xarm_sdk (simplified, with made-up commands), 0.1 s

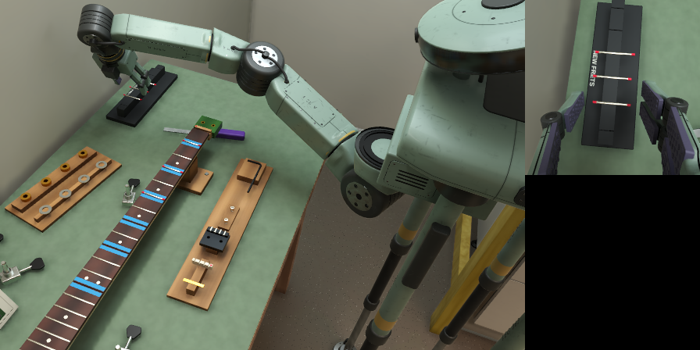R 898 -98 996, 6 -47 -88, -99 -15 1, 66. Base. Camera 235 775 1750, 21 -67 -71, -92 -38 9
arm.set_servo_cartesian([898.3, -98.5, 996.5, 179.6, -28.3, -81.3])
arm.set_gripper_position(464)
base.move(0.0, 0.0, 0.0)

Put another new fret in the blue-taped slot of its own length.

arm.set_servo_cartesian([900.0, -98.3, 983.7, 179.6, -28.7, -86.0])
base.move(-0.1, 0.0, 0.0)
